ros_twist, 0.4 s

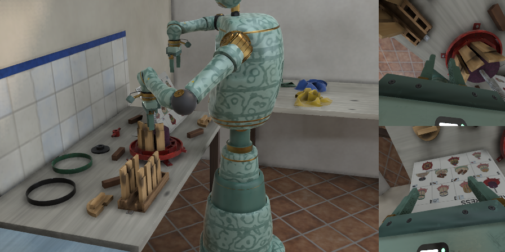R 339 -400 328, 0 0 -100, 20 98 0, 110. L 392 201 211, 0 0 -100, 33 -94 0, 30. Base. Camera 115 1821 821, 6 -93 -35, -100 -6 -2

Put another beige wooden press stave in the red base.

right_twist: {linear: {x: 0.000, y: 0.000, z: 0.000}, angular: {x: 0.00, y: 0.00, z: 0.00}}
right_gripper: {position: 0.110}
left_twist: {linear: {x: -0.065, y: 0.250, z: -0.008}, angular: {x: 0.00, y: 0.02, z: 1.55}}
left_gripper: {position: 0.030}
cmd_vel: {linear: {x: 0.000, y: 0.000}, angular: {z: 0.000}}
